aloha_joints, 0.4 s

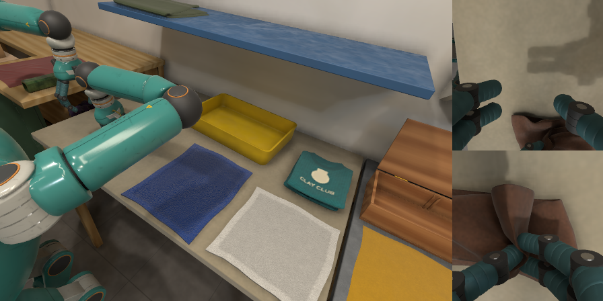R joints 129 45 -77 117 90 -90 -79, 433 1 848, 20 -1 -98, -98 0 -20, 0, tips 0 -13 144, 12 -1 145, -12 -1 145. L joints 140 76 -80 123 -63 91 79, 405 149 935, 0 -1 -100, 100 1 0, 46, tips 0 32 145, 12 -31 146, -12 -31 147. Torso joints 315. Base. Camera 71 -613 1342, 68 38 -62, 55 -83 10
[2.443, 1.324, -1.394, 2.148, -1.103, 1.594, 1.374, 0.36, 0.000, 0.032, 0.145, 0.012, -0.031, 0.146, -0.012, -0.031, 0.147, 2.248, 0.782, -1.337, 2.042, 1.579, -1.570, -1.384, 0.00, 0.000, -0.013, 0.144, 0.012, -0.001, 0.145, -0.012, -0.001, 0.145, 0.315, 0.000, 0.000, 0.000]

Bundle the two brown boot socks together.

[2.443, 1.325, -1.394, 2.148, -1.103, 1.594, 1.374, 0.37, 0.000, 0.032, 0.145, 0.012, -0.031, 0.147, -0.012, -0.031, 0.146, 2.231, 0.746, -1.345, 2.083, 1.571, -1.561, -1.310, 0.00, 0.000, 0.010, 0.131, 0.012, -0.017, 0.135, -0.012, -0.020, 0.134, 0.315, 0.000, 0.000, 0.000]
